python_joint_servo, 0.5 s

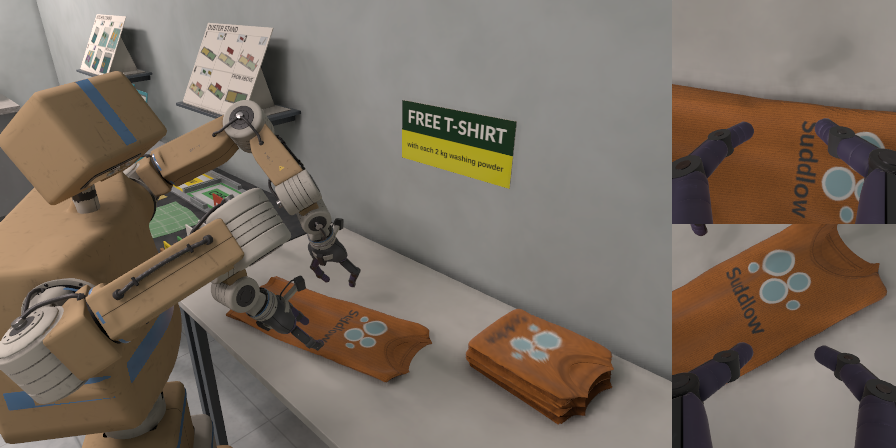R joints 115 -13 -118 116 -55 -35 -68, 381 44 894, 57 34 -74, 32 -93 -18, 52, tips 0 -35 146, 0 34 147. L joints 119 4 -131 93 -67 9 -41, 471 225 897, 24 30 -92, 82 -56 3, 52, tips 0 35 146, 0 -34 146. Torso joints 451. Base. Camera 322 -848 1579, 12 89 -44, 99 -16 -5
right.servo_j([2.012, -0.235, -2.056, 2.023, -0.963, -0.608, -1.183])
right.gripper.move(0.052)
right.move_thumb(0.000, -0.035, 0.146)
right.move_index(0.000, 0.034, 0.147)
left.servo_j([2.082, 0.071, -2.294, 1.622, -1.164, 0.162, -0.719])
left.gripper.move(0.052)
left.move_thumb(0.000, 0.035, 0.146)
left.move_index(0.000, -0.034, 0.146)
torso.move(0.451)
base.move(0.000, 0.000, 0.000)

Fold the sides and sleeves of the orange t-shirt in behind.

right.servo_j([1.833, -0.217, -2.038, 1.941, -0.867, -0.765, -1.662])
left.servo_j([2.018, 0.062, -2.293, 1.625, -1.191, 0.044, -0.782])
base.move(0.000, 0.000, -0.001)
